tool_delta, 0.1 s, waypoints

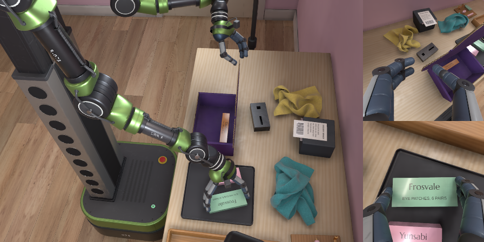R 55 1155 519, 10 86 -49, -97 -4 -26, 126, tips 0 -72 145, 12 70 146, -12 73 145. L 130 959 996, 47 73 -50, -68 -6 -73, 36, tips 0 27 145, 12 -26 147, -12 -26 147. Base. Camera 1175, -7 80 60, 100 9 0

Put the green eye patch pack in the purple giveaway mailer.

R499500501500500500485t500506503i500495502m500493503 L500500500500499500501t500500500i500500500m500500500 B500500500
